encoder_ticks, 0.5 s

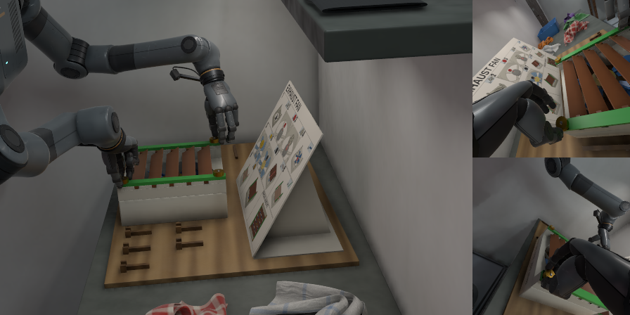R joints 21 55 -75 132 27 -36 7, 317 18 132, 6 16 -99, 21 96 17, 15, tips 19 30 123, 25 61 124, 6 62 126, -14 43 56. L joints 17 40 -17 94 70 -73 -48, 555 236 141, 0 1 -100, -38 92 1, 40, tips 17 -18 124, 26 -73 125, 6 -74 124, -13 -40 66. Torso joints 799. Base. Camera 496 -1497 741, 5 93 -36, 100 -8 -5
2290,2671,1199,3547,2353,1643,2128,15,19,30,123,25,61,124,6,62,126,-14,43,56,2247,2500,1850,3123,2843,1221,1499,40,17,-18,124,26,-73,125,6,-74,124,-13,-40,66,799,0,0,2048

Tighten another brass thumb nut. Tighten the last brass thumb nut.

2284,2666,1203,3543,2345,1638,2137,0,28,66,106,23,45,117,6,42,115,-13,43,56,2258,2476,1822,3133,2813,1232,1533,36,17,-21,124,25,-73,125,6,-74,124,-13,-40,67,798,0,0,2048
